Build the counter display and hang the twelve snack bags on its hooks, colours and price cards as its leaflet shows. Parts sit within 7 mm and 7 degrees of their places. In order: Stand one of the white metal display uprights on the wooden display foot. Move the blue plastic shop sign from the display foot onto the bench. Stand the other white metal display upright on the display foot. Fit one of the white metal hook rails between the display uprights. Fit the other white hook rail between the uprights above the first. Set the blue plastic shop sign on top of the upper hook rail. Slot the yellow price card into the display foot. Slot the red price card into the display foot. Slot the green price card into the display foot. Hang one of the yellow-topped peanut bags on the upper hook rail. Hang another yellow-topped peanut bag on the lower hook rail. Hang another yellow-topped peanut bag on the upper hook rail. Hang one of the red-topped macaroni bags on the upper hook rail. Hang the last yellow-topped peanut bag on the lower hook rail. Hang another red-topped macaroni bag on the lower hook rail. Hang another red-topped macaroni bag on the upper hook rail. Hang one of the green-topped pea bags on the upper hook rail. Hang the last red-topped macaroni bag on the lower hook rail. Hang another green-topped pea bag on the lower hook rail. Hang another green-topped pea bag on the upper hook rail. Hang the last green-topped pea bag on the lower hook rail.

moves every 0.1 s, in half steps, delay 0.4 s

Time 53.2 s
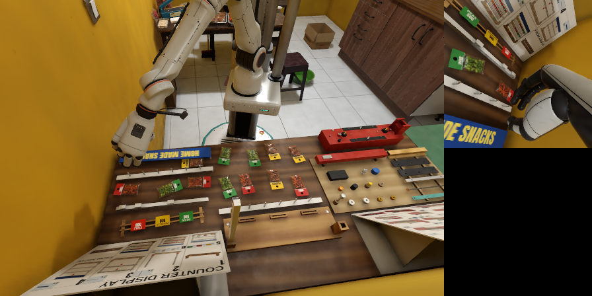C552 R419656356453587517480509402022t522546675i534589677m509588677r486557592l470556583e507545451

R498484450483492505500
R509484430477486502500
R520486415475480499500
R523492430479480495500
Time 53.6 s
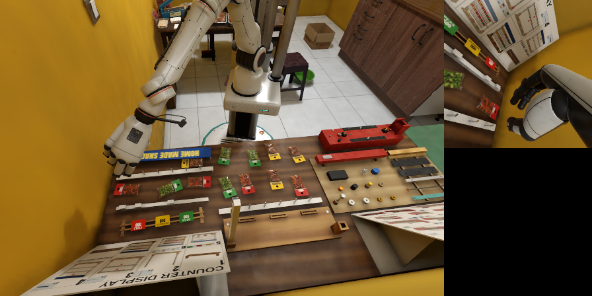C552 R417652343446584504485495401027t521542676i534590678m509591678r486557594l469556585e506547448

R523500454488482490500
R524504464491482490500
R524506464492484488500
R527512467495484486500
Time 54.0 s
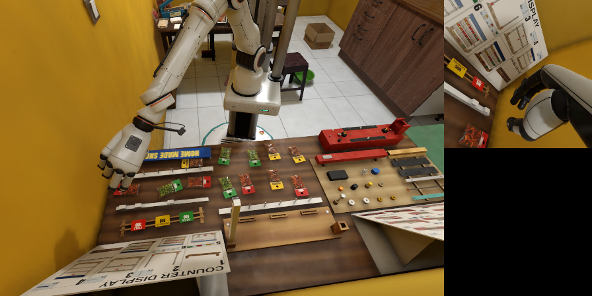C552 R420649327446583485495479402028t521542676i534590678m509591678r486557594l469556585e504550444

R535520471497480481500
R539530475500480476500
R539538486507480472500
R535546500516482470500
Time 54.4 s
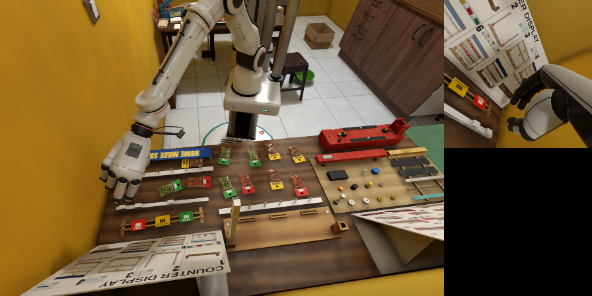C552 R425651318455586475505474404028t521542676i534590678m509591678r486557594l469556585e501552441

R526550517523488469500
R514552530528494469500
R501548537530500473500
R491536532528506480500
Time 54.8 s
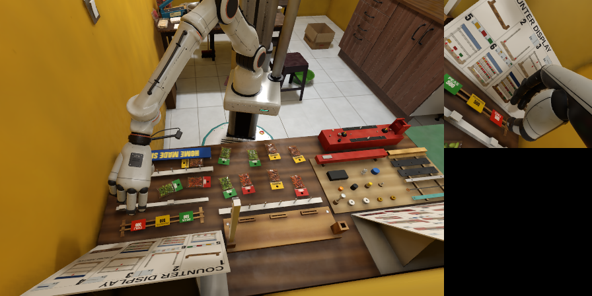C552 R435659313476593473515477404028t521542676i534590678m509591678r486557594l469556585e497558436

R492520521519506488500
hold
hold
R503496500
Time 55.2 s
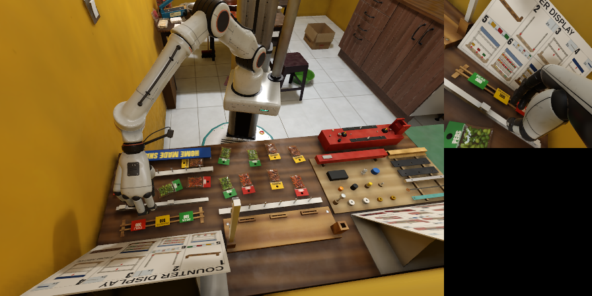C552 R438671321496600494515494401028t521542676i534590678m509591678r486557594l469556585e490566431

hold
R501504501
R503520500
R503538500
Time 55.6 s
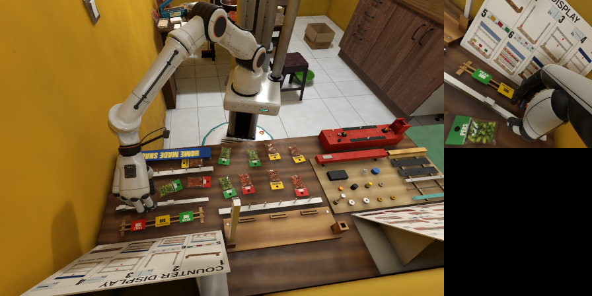C552 R437672323500600500513500401028t521542676i534590678m509591678r486557594l469556585e488569429

R504542502
R501534501
R501524501
R501516501
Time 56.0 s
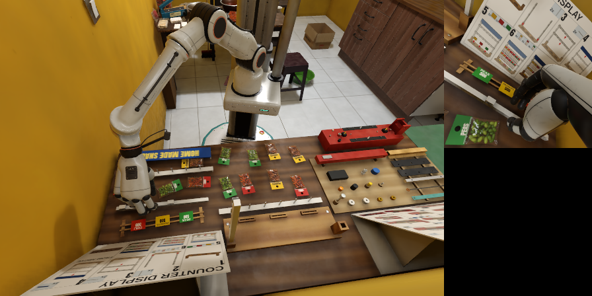C552 R438674322499600500513500401028t521542676i534590678m509591678r486557594l469556585e488570429

R501504501
hold
hold
Rt499504500i500497500m500496500
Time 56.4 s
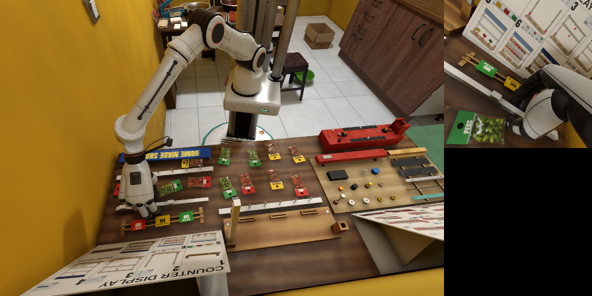C552 R438683322500600500513500401028t522542676i534590678m509591678r486557594l469556585e487573427

Ri500496500m500495500
Rt500505500i500496500m500495500
Rt500505500i500496500m500494500
Rt500506500i500496500m500494500
Rt500506499i500495500m500494499
Rt500507499i500495500m500494499
